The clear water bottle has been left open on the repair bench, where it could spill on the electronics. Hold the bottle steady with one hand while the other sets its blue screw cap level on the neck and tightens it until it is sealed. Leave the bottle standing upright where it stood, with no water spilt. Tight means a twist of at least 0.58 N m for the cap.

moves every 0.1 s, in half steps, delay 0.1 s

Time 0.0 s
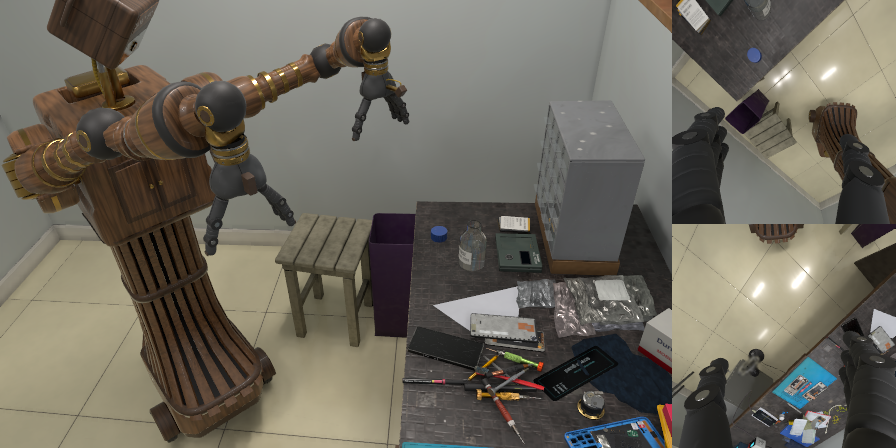C535 R445639447500600500581500559126t500425645i523574647m500574647r477574647e376607490 L510659580500600500419500441126t500576645i523426647m500426647r477426647e476638649

hold
R500496500e500496500 L500496500e500496500
R500486500e500486500 L500486500e500486500
R498472501e500474500 L498474501e500474500
R498460501e501470498 L498462501e495452503
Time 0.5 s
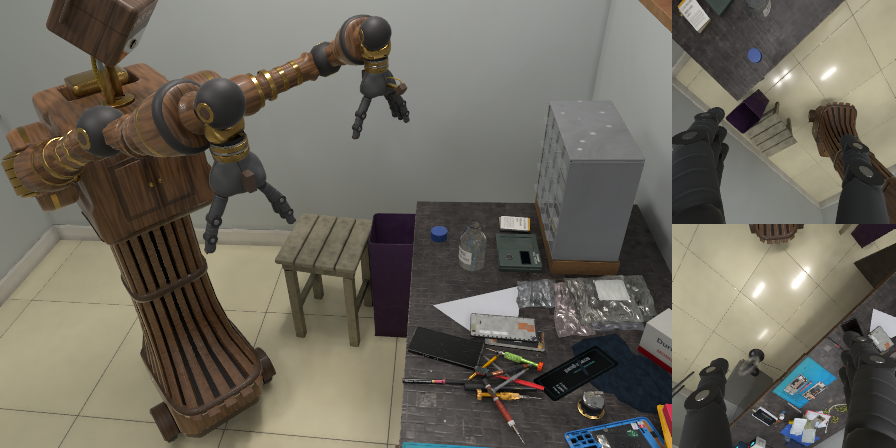C535 R445637447500600500581500559126t500425645i523574647m500574647r477574647e376606490 L510657580500600500419500441126t500576645i523426647m500426647r477426647e476636649

R498452501e506480492 L498450501e488420509
R498448501e504474493 L500444500e484408510
R500450500e501462498 L499448498e491428505
R500454500e500456500 L500456500e500458500
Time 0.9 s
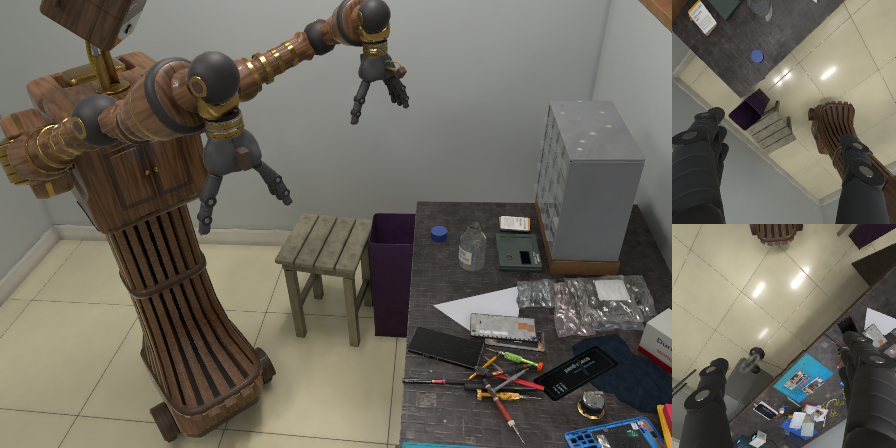C535 R445626447500600500581500559126t500425645i523574647m500574647r477574647e376600489 L510646580500600501419500441126t500576645i523426647m500426647r477426647e473621651

R500456500e500456500 L500456500e502462499
R502458499e500458500 L500456500e502460499
R500454500e500456500 L500456500e500456500
R498454501e500456500 L498454501e498454501
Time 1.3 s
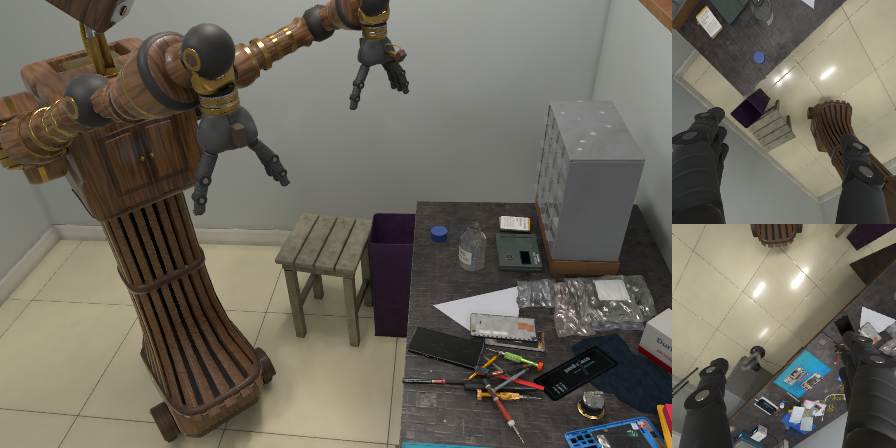C535 R445616447500600500581500559126t500425645i523574647m500574647r477574647e376590488 L510636580500600500419500441126t500576645i523426647m500426647r477426647e473611651

R498454501e500456500 L498454501e498454501
R500458500e500458500 L500458500e502464499
R502456499e500458500 L500458500e502464499
R502458499e500458500 L500458500e502466499
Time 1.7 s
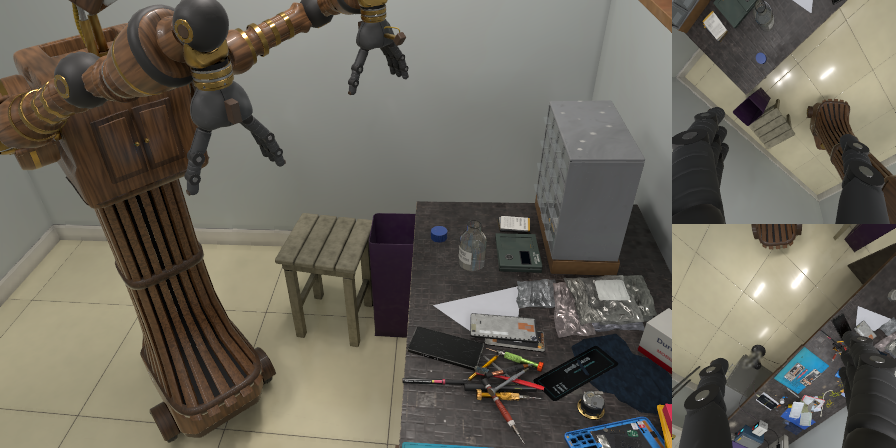C535 R445607447500600500581500559126t500425645i523574647m500574647r477574647e376580488 L510626580500600500419500441126t500576645i523426647m500426647r477426647e473601651

R500464500e496442507 L500464500e511492493
R498474501e492444510 L498476501e516516490
Re495472505 L498488501e509512494
hold
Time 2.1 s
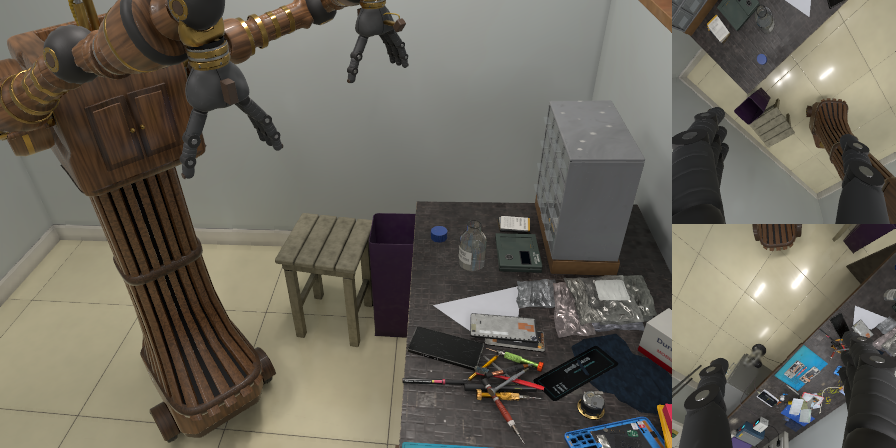C535 R445600447500600500581500559126t500425645i523574647m500574647r477574647e376569489 L510620580500600500419500441126t500576645i523426647m500426647r477426647e476599650

hold
hold
hold
hold
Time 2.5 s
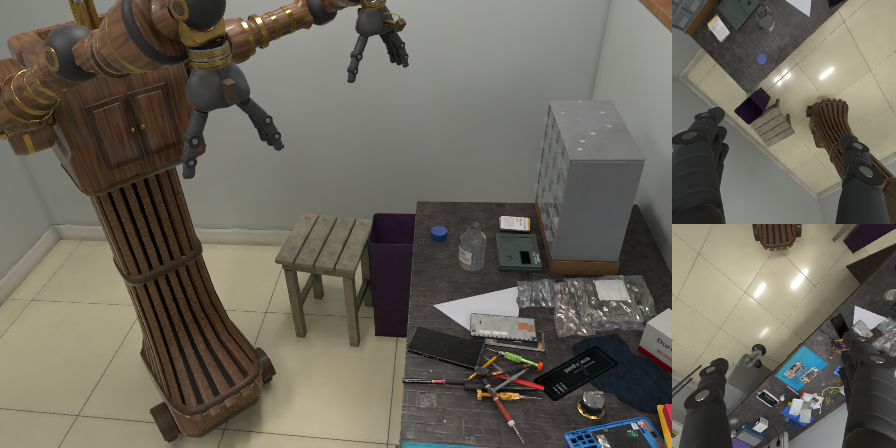C535 R445600447500600500581500559126t500425645i523574647m500574647r477574647e376568490 L510620580500600500419500441126t500576645i523426647m500426647r477426647e476599649

L500500500
L501502498498500501500
L502504491496498501500
L502508485494496502500
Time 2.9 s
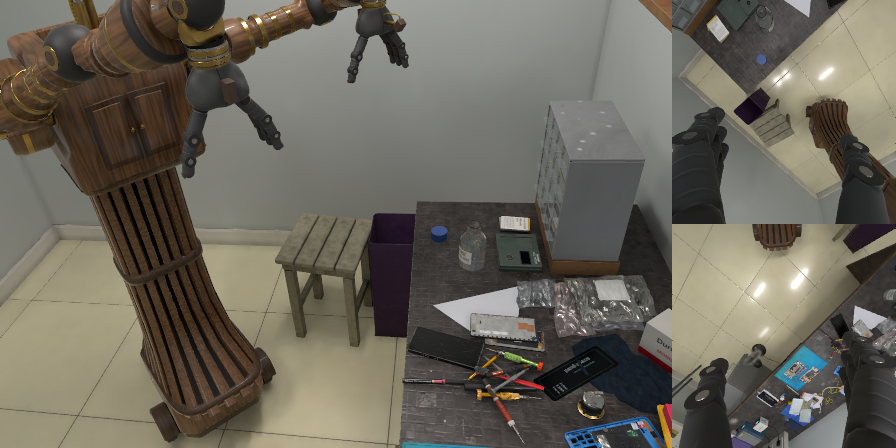C535 R445600447500600500581500559126t500425645i523574647m500574647r477574647e376568490 L510620580499600499419499441126t500576645i523426647m500426647r477426647e476599649

L501510481492496502500
L502512477490494503500
L503516472488492503500e507520494
L503520466486492504500e508530492
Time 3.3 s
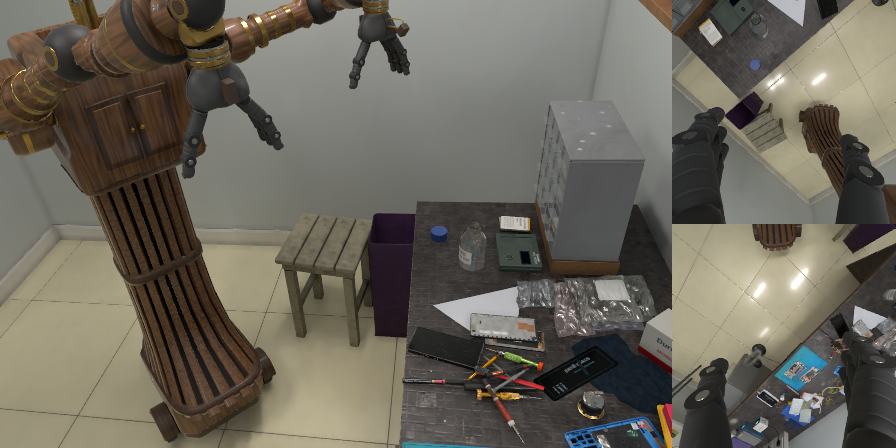C535 R445600447500600500581500559126t500425645i523574647m500574647r477574647e376568490 L510623575498600493422494438126t500576645i523426647m500426647r477426647e476598649

L504522460485490504500e507524494
L505524457483488505500e505518495
R497498503e501506498 L500524454481488507500e506526492
R497496505e503506497 L499522451479484508500e508530490
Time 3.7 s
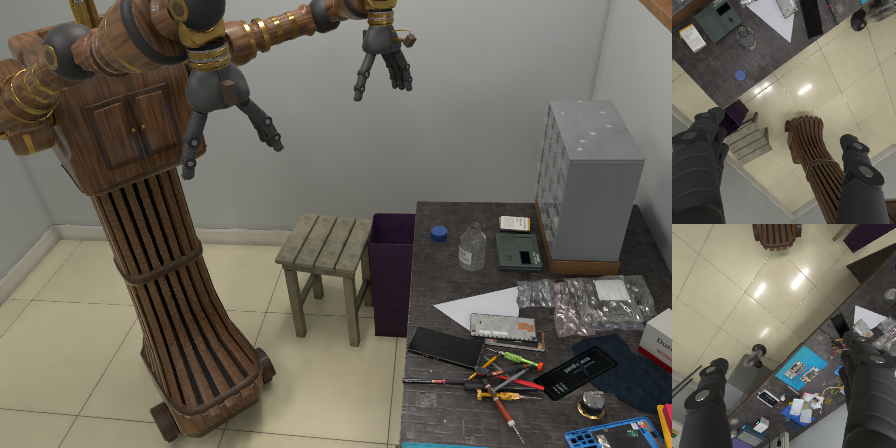C535 R445600447500600500581500559126t500425645i523574647m500574647r477574647e375568490 L511629565495598481428483433126t500576645i523426647m500426647r477426647e478604647

R501498504 L504526445478482510500e501516496
R504500501e502508499 L507530442476480513500e499496502
Re505516495 L509530440475478513500e499498502
L507526440473478514500e500514500
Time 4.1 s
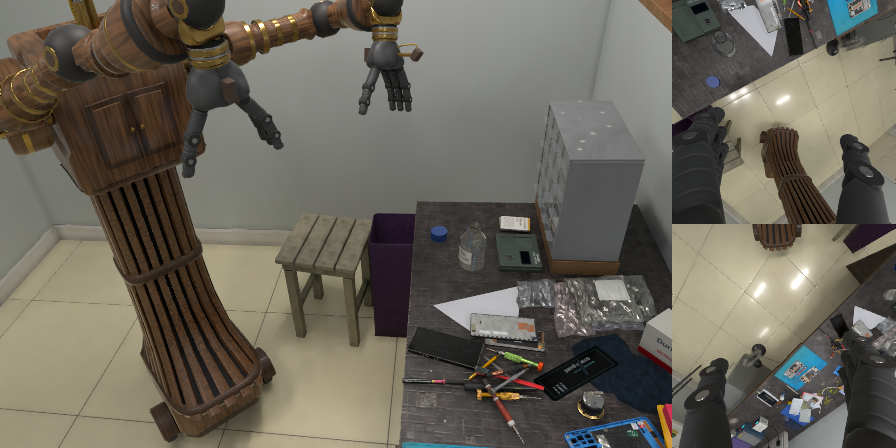C535 R445600447500600500581500559126t500425645i523574647m500574647r477574647e376568490 L512635553491593464440466428126t500576645i523426647m500426647r477426647e478607646

L505524441472476518500e504542493
L505526434470474520500e504568484
R499500498 L508526431470470520500
L513526434471468524500
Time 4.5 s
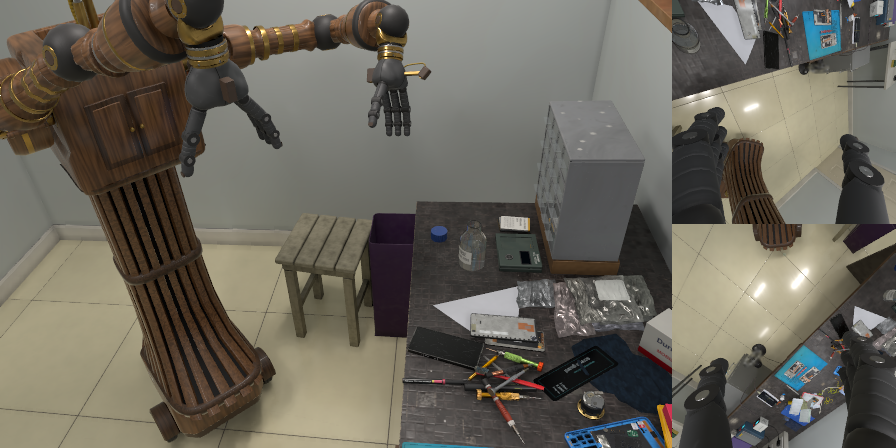C535 R445600447500600500581500559126t500425645i523574647m500574647r477574647e375568490 L513641539487581443461443428126t500576645i523426647m500426647r477426647e479616644

L515526440470468527500
L514524446468466527500
L518522452469464529500
L523522456468462534500
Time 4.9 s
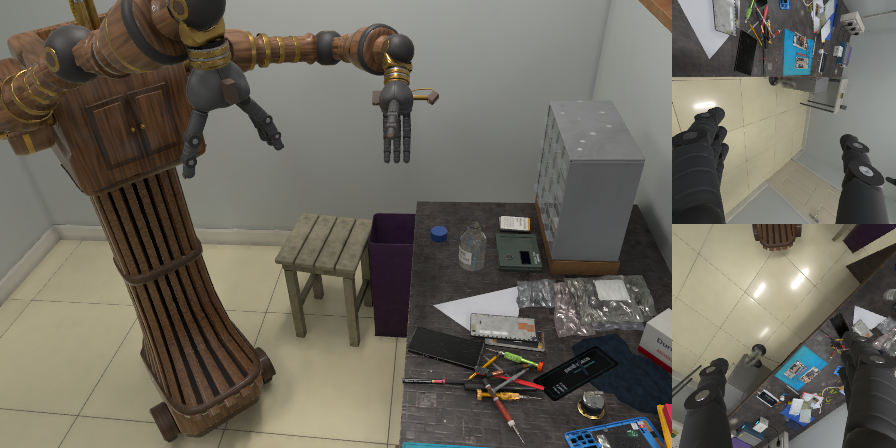C535 R445600447500600500581500559126t500425645i523574647m500574647r477574647e376569490 L516646526489563423493422437126t500576645i523426647m500426647r477426647e479626642

L529524461468460536500
L533522468468458536500
L536514474464460535500
L540502479460462536500
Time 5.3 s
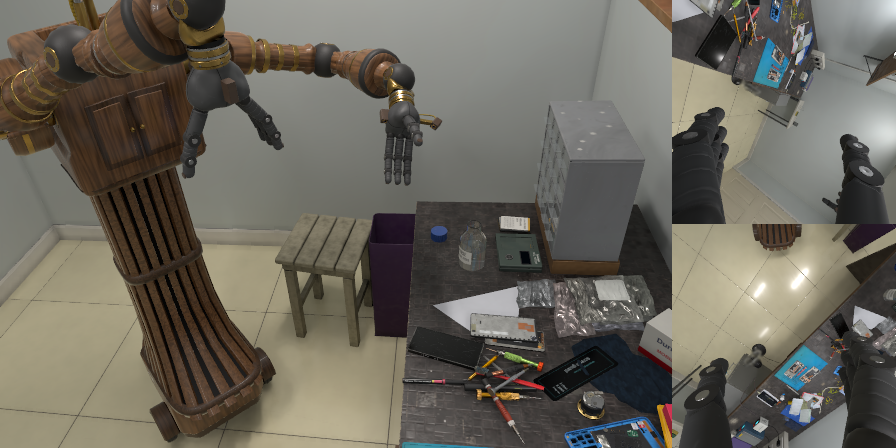C535 R445600447500600500581500559126t500425645i523574647m500574647r477574647e376569490 L523651517501541409531413462126t500576645i523426647m500426647r477426647e476634642

L546490486457460534500
L554482492455460533500
R498500501 L563476502453458531500
L573470511453456531500
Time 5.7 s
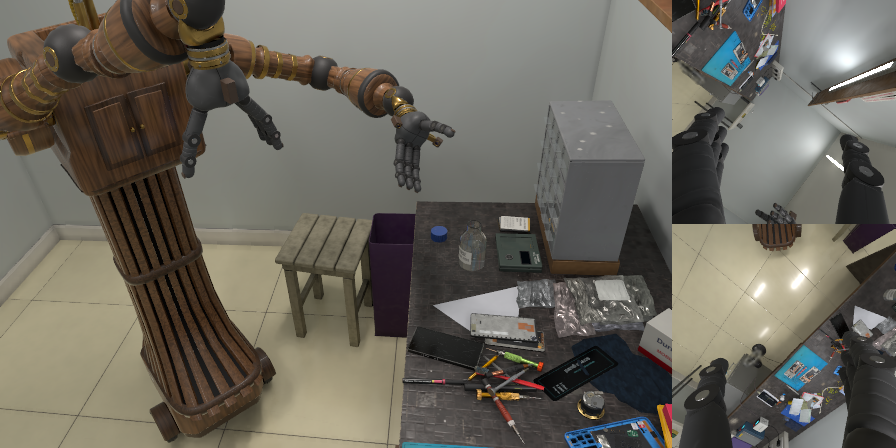C535 R445600447500600500581500559126t500425645i523574647m500574647r477574647e376569489 L535648514522512403560420504126t500576645i523426647m500426647r477426647e473643641

L580468522453456531500
R498498501 L583472529455454531500
L583488538459452534500
L578508543463452539500
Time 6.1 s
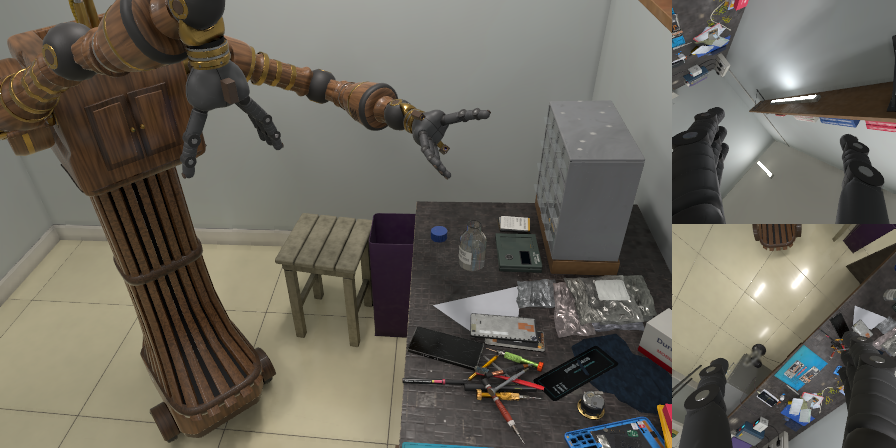C535 R445600447500600500581500559126t500425645i523574647m500574647r477574647e375568490 L554641520554489416567446550126t500576645i523426647m500426647r477426647e471652637

R501500502 L570532545470454541500
L560552546475456546500
R497496505 L544568542480460549500
R496496499 L531584529485464552500
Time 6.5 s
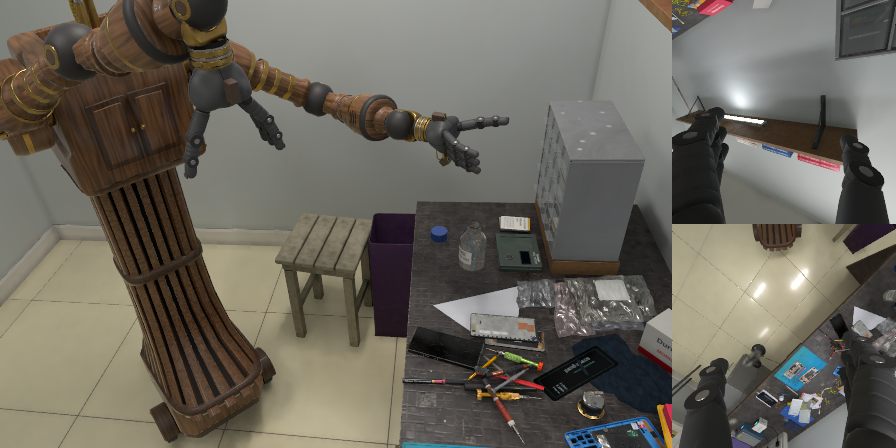C535 R446600447500600500580500559126t500425645i523574647m500574647r477574647e376568490 L568649530579495439559477578126t500576645i523426647m500426647r477426647e468659632

L514598515488468557500
L497604505493474558500
R499500498 L481608499495480559500
R500500500 L465608493498486561500
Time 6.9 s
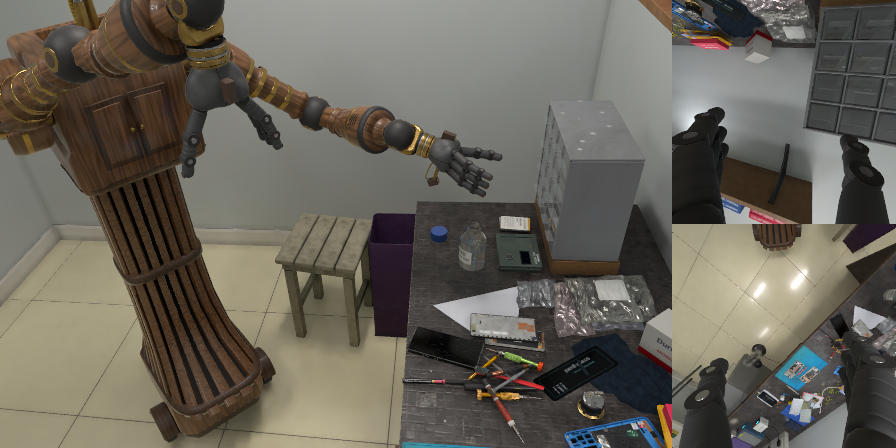C535 R445600447500600500581500559126t500425645i523574647m500574647r477574647e376569489 L571674534586530460539509591126t500576645i523426647m500426647r477426647e466666623

L448602485499492558500
L438594479501496558500
L437580475504500555500
L455558485511502547500
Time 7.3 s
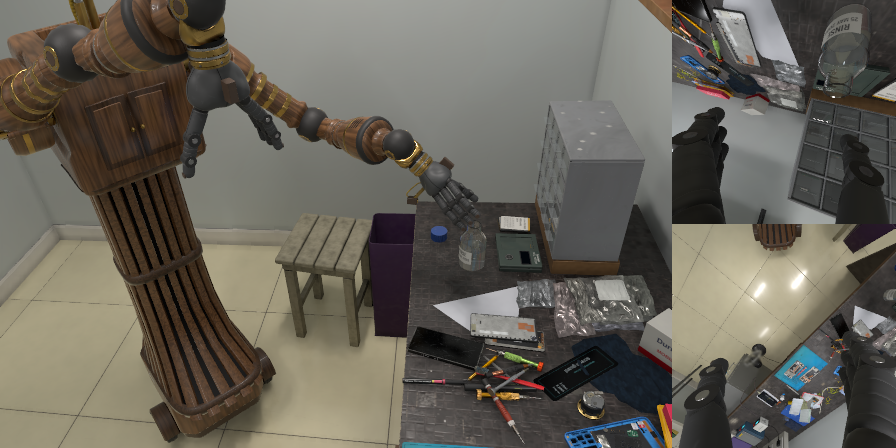C535 R445600447500600500581500559126t500425645i523574647m500574647r477574647e376568489 L560697530567565464527524593126t500576645i523426647m500426647r477426647e463671615

R501498502 L492534510520502534500
L522512527522504521500
R501500504 L531500531523504515500
L529496530520502513500
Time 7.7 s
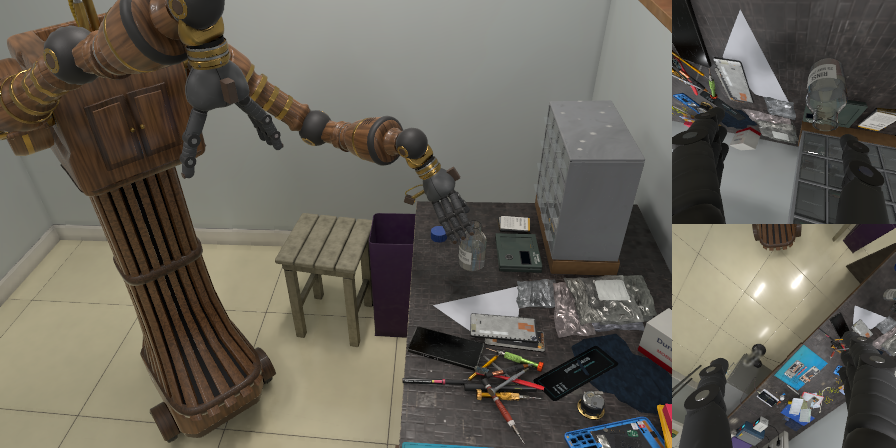C535 R445600447500600500581500559126t500425645i523574647m500574647r477574647e376569489 L558704532550583473524516596126t500576645i523426647m500426647r477426647e466670606

L524494527518504512500
L516494522516504512500
L512494522514504513500
L509494518512504513500
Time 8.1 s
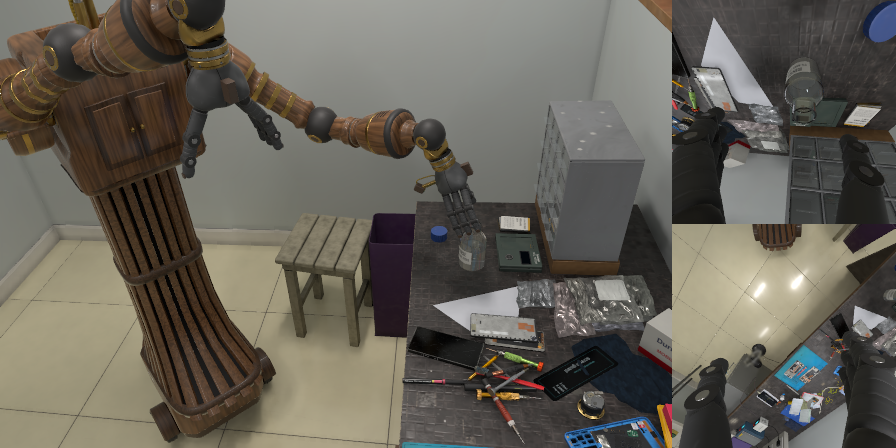C535 R445600447500600500581500559126t500425645i523574647m500574647r477574647e375568490 L563704537542589482526507596126t500576645i523426647m500426647r477426647e471665600

L507492517509504512500
L504492514509504510500
L503492512507504511500
L501494510507504511500
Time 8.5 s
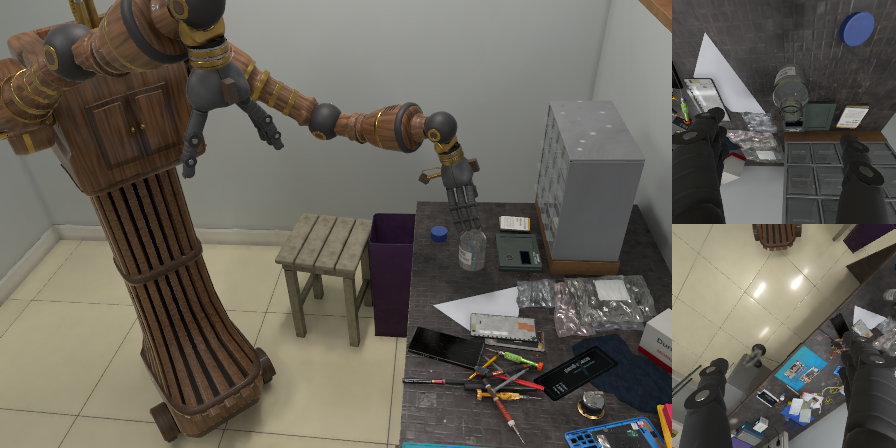C535 R445600447500600500581500559126t500425645i523574647m500574647r477574647e375568490 L564702542532594489529502596126t500576645i523426647m500426647r477426647e474660596

L500494508506504509500
L497496505503504505500
R499498502 L495496505501502504500
L498492507501502504500
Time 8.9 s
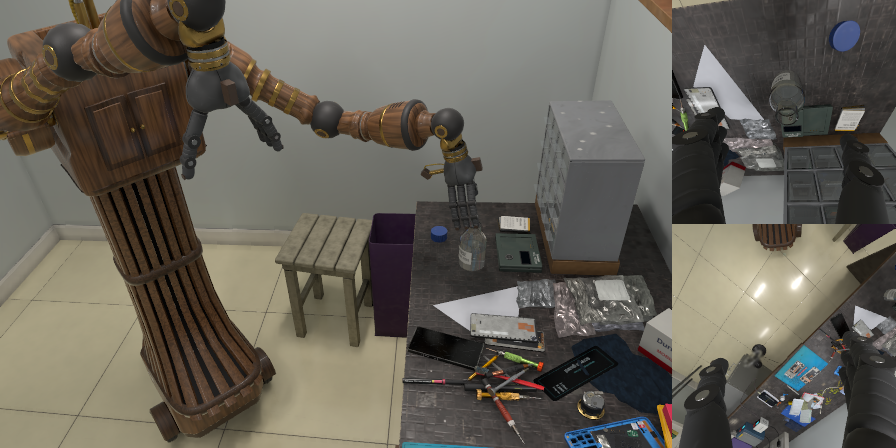C535 R445600447500600500581500559126t500425645i523574647m500574647r477574647e375568490 L564702543526596491532500595126t500576645i523426647m500426647r477426647e476657593

R501500502
hold
L502502499
hold
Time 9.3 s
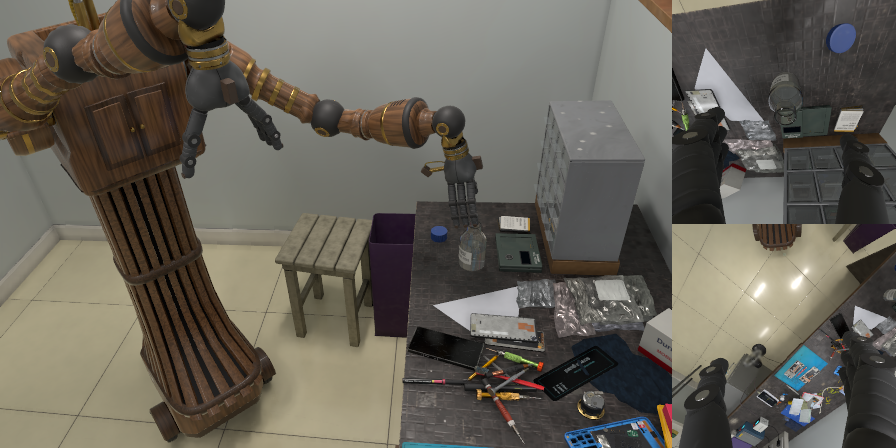C535 R445600447500600500581500559126t500425645i523574647m500574647r477574647e375569490 L564701544524597491533500594126t500576645i523426647m500426647r477426647e477656592

R499496502
R498498501 Lt500497500i500503500m500503500r500503500
R502508499501502498500 L500506500t500495500i500505500m500505500r500505500
R510520497505502495500 L502518499t500495500i500505500m500505500r500505500
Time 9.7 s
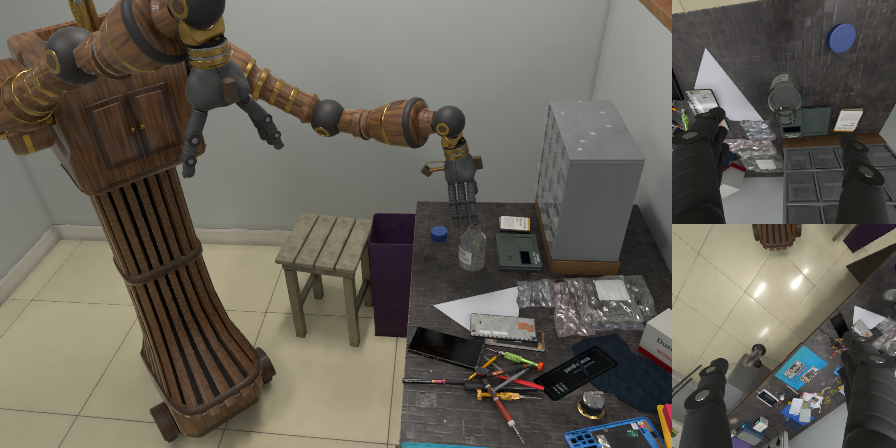C535 R445600447500600500581500559126t500425645i523574647m500574647r477574647e376570489 L564701544525597491533500594126t500574645i523428647m500428647r477428647e477656592

R523538494510506491500 L502530499t500496500i500504500m500504500r500504500
R535560491513510486500 L504538501t500496500i500504500m500504500r500504500
R545580490518512483500 L508544498i500504500m500504500r500504500
R549584491521516480500 L507542496t500497500i500504500m500504500r500504500
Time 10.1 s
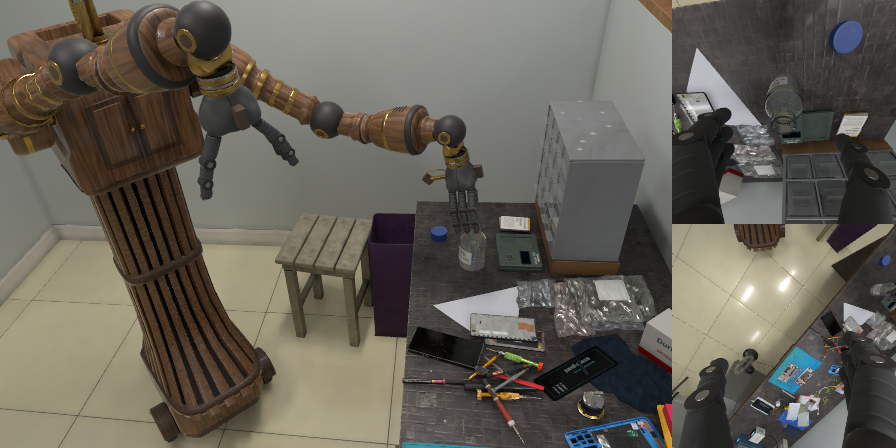C535 R451610446508599508583489554126t500425645i523574647m500574647r477574647e376573487 L565709544524597491533500594117t500569645i523434647m500434647r477434647e476657591

R542576493520516482500e511586466 L506532498t500497500i500504500m500504500r500504500
R528554497515512486500e511584472 L506520498i500504500m500504500r500504500
R521544501513510488500e505562482 L502514499t500497500i500504500m500504500r500504500
R519540501512510491500e501538487 L502512499t500497500i500504500m500504500r500504500
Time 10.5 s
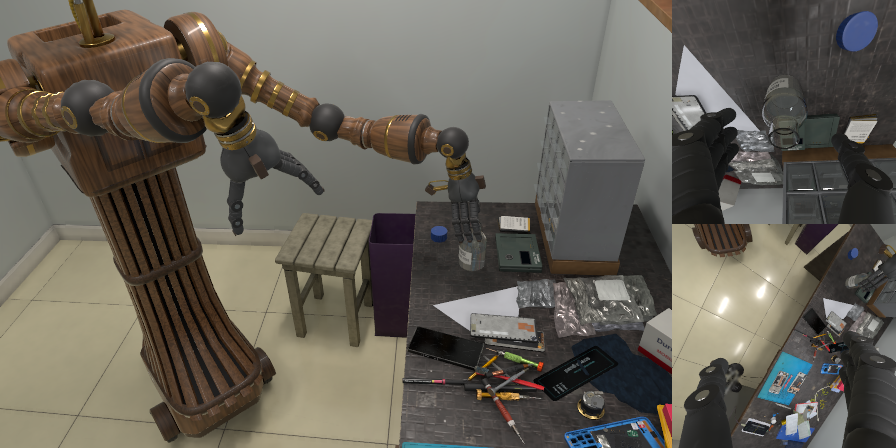C535 R460626445521596520586472542126t500425645i523574647m500574647r477574647e378590481 L566715543524597491533500594109t500565645i523439647m500439647r477439647e476657588

R525552500515514488500e503544487 L502512501t500497500i500504500m500504500r500504500
R531570498521518486500e496556486 L502510499t500497500i500504500m500504500r500504500
R532582497525522485500 L501506498t500496500i500504500m500504500r500504500e502496491
R531578500527522484500 Li500504500m500504500r500504500
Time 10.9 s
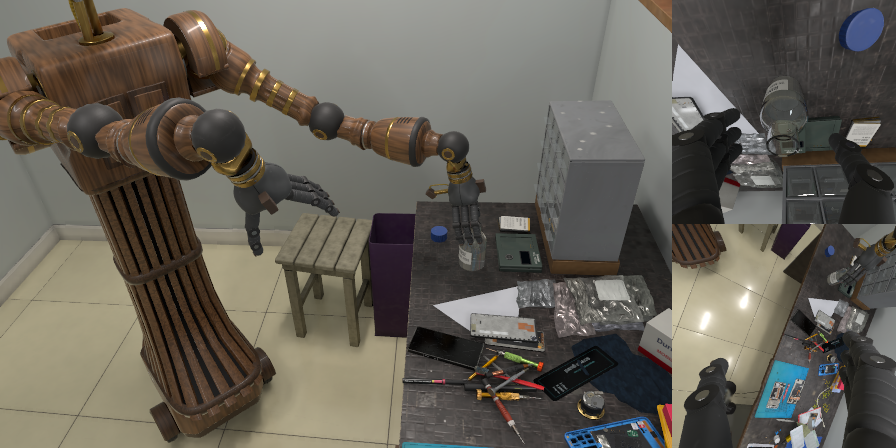C535 R466639445533590530587459527126t500425645i523574647m500574647r477574647e378601478 L567718543524597491533500594101t500562646i523443647m500443647r477443647e476656586

R526578503527524484500 Lt500496500i500504500m500504500r500504500
R523570502525524485500 L501496504t500496499i500504500m500504500r500504500
R518572504525524487500 Lt500496499i500504500m500504500r500504500
R515568502526524489500 Lt500496500i500504500m500504500r500504500
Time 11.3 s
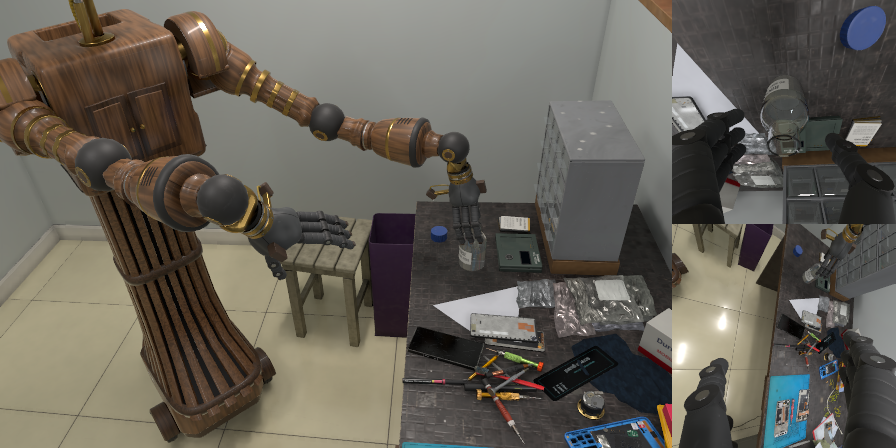C535 R471654446546580539585448505126t500425645i523574647m500574647r477574647e377616476 L567718543524597491533500594093t500558646i523447647m500447647r477447647e476656586

R511570503527524491500 Lt500496500i500504500m500504500r500504500
R509568502527526491500 Lt500496500i500505500m500505500r500505500
R505566503527526491500 Lt500496500i500505500m500505500r500505500
R501564504527524491500 Lt500496500i500505500m500505500r500505500
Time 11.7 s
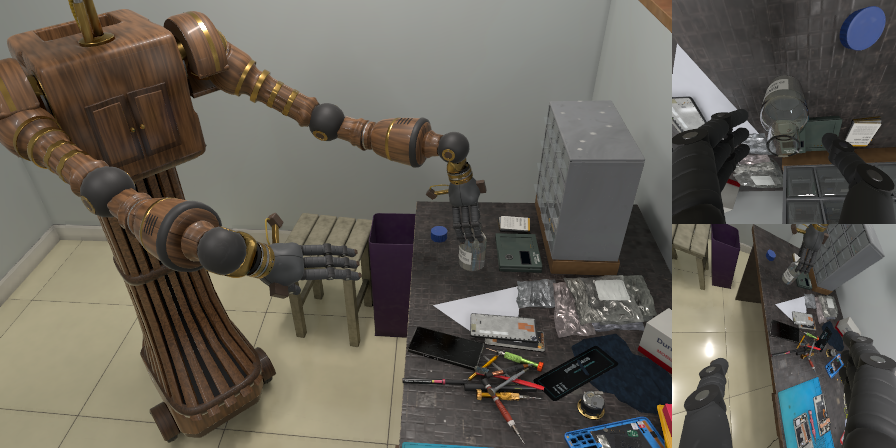C535 R474669446560567543580443478126t500425645i523574647m500574647r477574647e374632476 L567718543524597491533500594084t500554645i523452647m500452647r477452647e476656586

R497562503527524493500 Lt500496500i500505500m500505500r500505500
R495562503528526495500 Lt500495500i500505500m500505500r500505500
R492562502526526495500 Lt500495500i500505500m500505500r500505500
R488562503526526495500 Lt500495500i500505500m500505500r500505500
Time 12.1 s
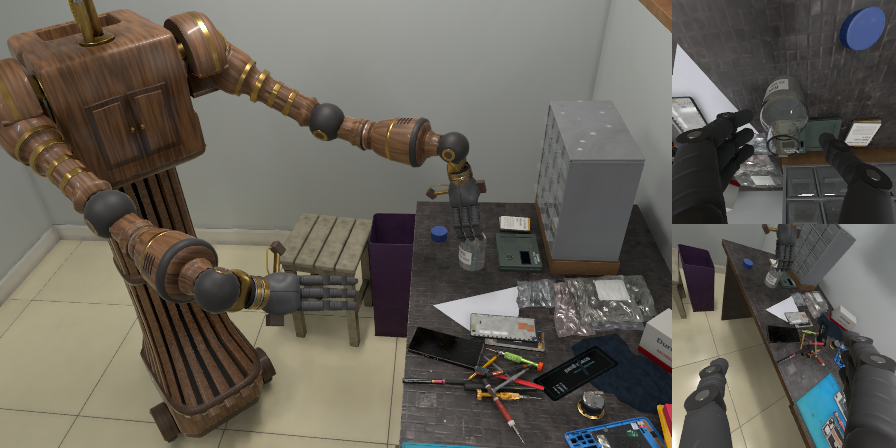C535 R475683447571555543570447452126t500425645i523574647m500574647r477574647e369646479 L567718543524597491533500594075t500550645i523457647m500457647r477457647e476656586

R486560504528526495500 Lt500496500i500505500m500505500r500505500
R483558505528524495500 Lt500496500i500505500m500505500r500505500
R480558503526524495500 Lt500496500i500505500m500505500r500505500
R478558504526526497500 Lt500495500i500505500m500505500r500505500
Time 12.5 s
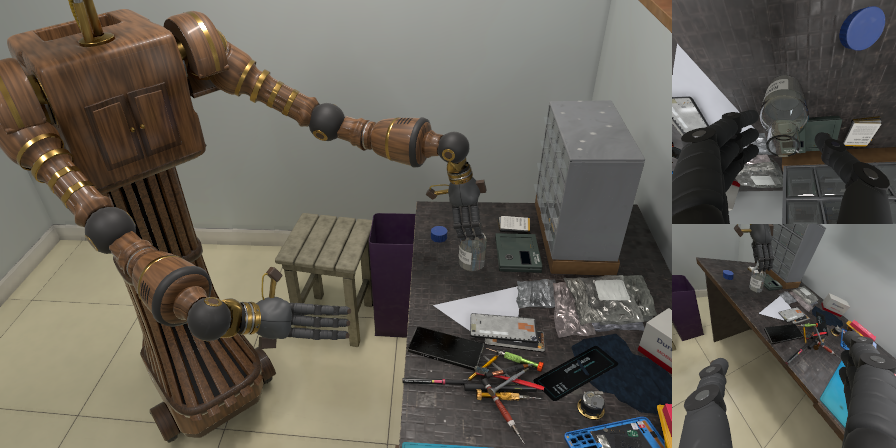C535 R471698448582542538555458427126t500425645i523574647m500574647r477574647e363660484 L567718543524597491533500594064t500545645i523464647m500464647r477464647e476656586

R474558505528526497500 Lt500495500i500505500m500505500r500505500
R470558504528524497500 Lt500495500i500505500m500505500r500505500
R466556505528524497500 Lt500495500i500505500m500505500r500505500
R466554505526524497500 Lt500495500i500505500m500505500r500505500
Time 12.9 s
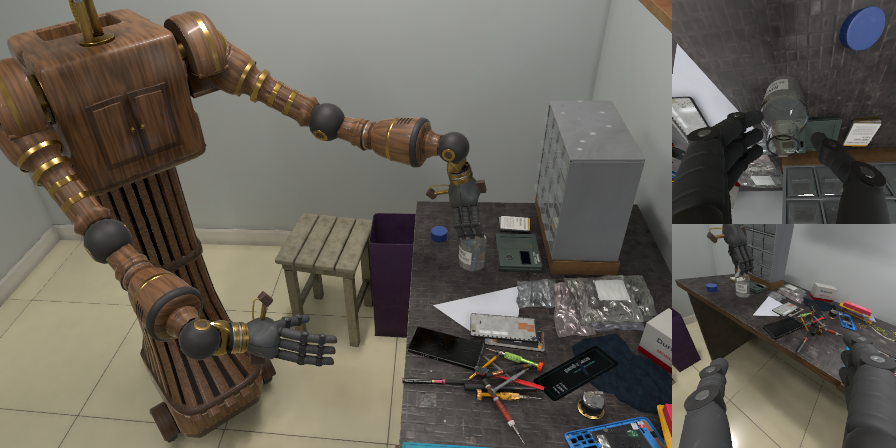C535 R466710448590533529538475411126t500425645i523574647m500574647r477574647e356671490 L567718543524597491533500594053t500540645i523469647m500469647r477469647e476656586

R464554506527524499500 Lt500495500i500506500m500506500r500506500
R464548506525522500500 Lt500495500i500506500m500506500r500506500
R469540506520518499500 Lt500495500i500505500m500506500r500506500
R477532506516514498500 Lt500495500i500506500m500501500r500506500
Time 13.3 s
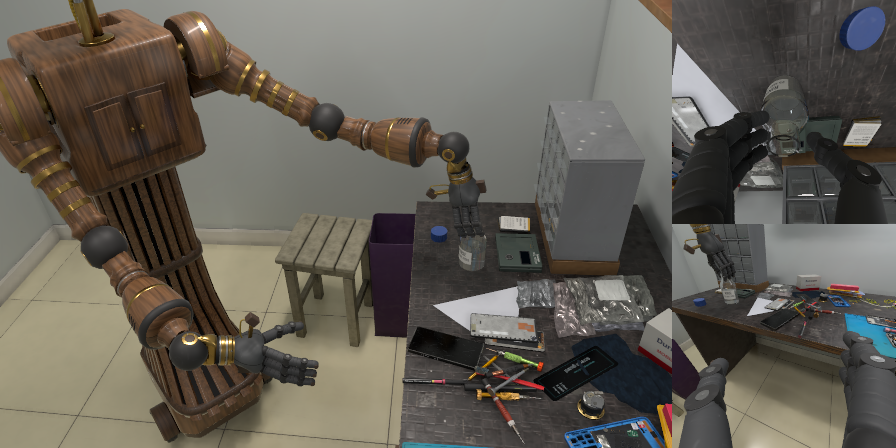C535 R458722449594528519522493403126t500425645i523574647m500574647r477574647e348680497 L567718543524597491533500594042t500535645i523475647m500475647r477475647e476656586

R483522505510510499500 Lt500495500i500506500r500506500
R488512503506506500500 Lt500494500i500506500r500506500
R494506502504504499500 Lt500494500i500506500r500506500
Lt500494500i500506500r500506500
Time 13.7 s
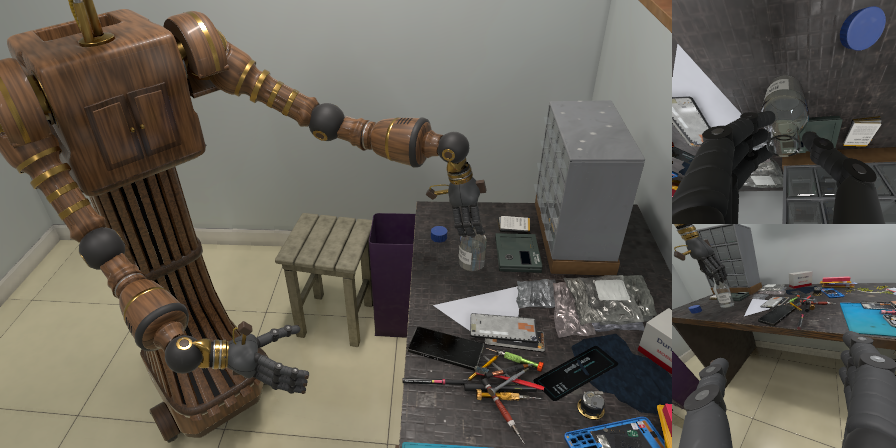C535 R455726450595526515515500401126t500425645i523574647m500574647r477574647e344684501 L567718543524597491533500594037t500529645i523482647m500475647r477482647e476656586

Lt500494500i500506500r500506500
Lt500499500i500501500r500506500
Lr500506500
Lr500503500
